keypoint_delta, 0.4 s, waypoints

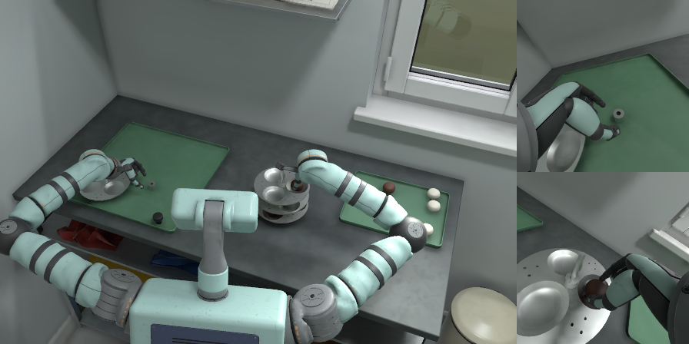R 111 1035 1064, -28 95 11, 37 0 93, 20, tips 13 17 104, 12 61 105, 6 38 54. L -366 1101 1146, 48 88 1, 1 0 -100, 27, tips 13 -12 104, 12 -67 106, 5 -36 62. Base. Camera 1155, 0 68 73, 100 0 0

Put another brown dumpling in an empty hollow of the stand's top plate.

R526471504498502485512502515t500489500i500511500m500499507 L500500500500500495500500504t499501500i500500500m500500500 B500500500
